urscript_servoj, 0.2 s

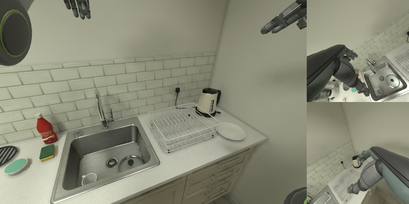R joints 67 115 126 97 -104 119, 385 -469 850, 67 25 -70, 40 -92 6, 100, tips 18 -2 149, 28 115 149, 8 117 149, -12 48 78, -25 47 71. L joints 121 9 35 14 -115 25, 710 -24 893, 0 0 -100, -100 0 0, 114, tips 18 13 147, 25 -124 148, 5 -124 149, -15 -125 145, -33 -123 122. Torso joints 827. Camera 139 -38 842, 81 -33 -48, -37 -93 0
servoj([1.1747, 2.0129, 2.2025, 1.6875, -1.8127, 2.0786]) # right
rq_move(31) # right
set_thumb([0.018, -0.002, 0.149]) # right
set_index([0.028, 0.115, 0.149]) # right
set_middle([0.008, 0.117, 0.149]) # right
set_ring([-0.012, 0.048, 0.078]) # right
set_little([-0.025, 0.047, 0.071]) # right
servoj([2.1169, 0.1501, 0.6087, 0.2409, -2.0108, 0.4403]) # left
rq_move(0) # left
set_thumb([0.018, 0.013, 0.147]) # left
set_index([0.025, -0.124, 0.148]) # left
set_middle([0.005, -0.124, 0.149]) # left
set_ring([-0.015, -0.125, 0.145]) # left
set_little([-0.033, -0.123, 0.122]) # left
set_torso([0.827])

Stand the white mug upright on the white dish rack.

servoj([1.1363, 1.8778, 2.2066, 1.6509, -1.7418, 1.9351]) # right
rq_move(30) # right
set_thumb([0.018, -0.003, 0.148]) # right
set_index([0.028, 0.115, 0.150]) # right
set_middle([0.008, 0.115, 0.149]) # right
set_ring([-0.012, 0.048, 0.079]) # right
set_little([-0.025, 0.047, 0.072]) # right
servoj([2.1140, 0.1513, 0.6211, 0.2417, -2.0197, 0.4419]) # left
